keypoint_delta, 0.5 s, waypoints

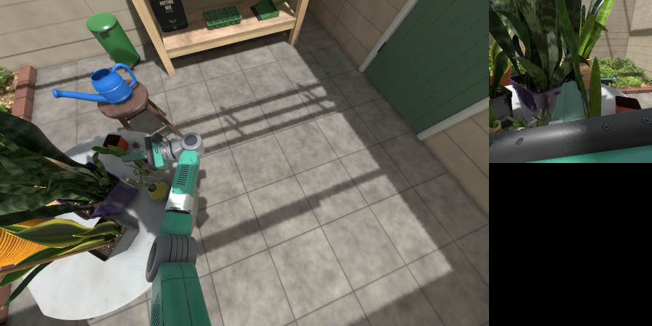R -399 510 213, -96 -7 -25, -23 -21 95, 0. Camera 1224, 0 93 36, 100 0 0

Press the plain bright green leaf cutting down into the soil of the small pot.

R497500507501499500501499499
